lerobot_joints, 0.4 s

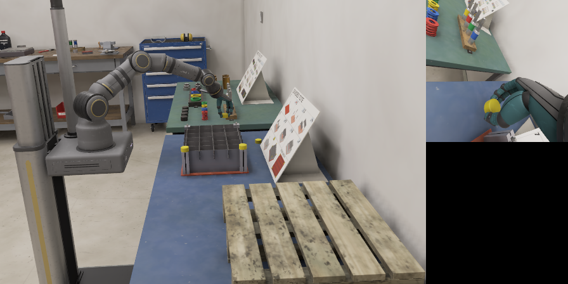R joints -44 53 -22 64 34 31 -23, 583 345 904, 0 0 -100, 82 57 0, 24, tips 13 21 104, 20 56 105, 6 57 105. Torso joints 532. Base. Camera 457 -1643 1444, 3 95 -32, 100 -5 -3
{"j1.pos": -43.9, "j2.pos": 53.0, "j3.pos": -22.0, "j4.pos": 63.6, "j5.pos": 33.9, "j6.pos": 31.3, "j7.pos": -22.7, "grip.pos": 29, "thumb_x.pos": 12.5, "thumb_y.pos": 20.7, "thumb_z.pos": 104.3, "index_x.pos": 20.2, "index_y.pos": 56.3, "index_z.pos": 105.2, "middle_x.pos": 5.6, "middle_y.pos": 57.5, "middle_z.pos": 105.5, "t1.pos": 531.8, "forward.pos": 0.0, "left.pos": 0.0, "turn_left.pos": 0.0}

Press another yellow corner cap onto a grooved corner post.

{"j1.pos": -32.1, "j2.pos": 53.8, "j3.pos": -18.3, "j4.pos": 58.2, "j5.pos": 35.4, "j6.pos": 36.4, "j7.pos": -31.7, "grip.pos": 10, "thumb_x.pos": 13.2, "thumb_y.pos": 29.5, "thumb_z.pos": 102.3, "index_x.pos": 19.6, "index_y.pos": 52.1, "index_z.pos": 104.3, "middle_x.pos": 5.4, "middle_y.pos": 52.6, "middle_z.pos": 103.2, "t1.pos": 531.8, "forward.pos": 0.0, "left.pos": 0.0, "turn_left.pos": 0.0}
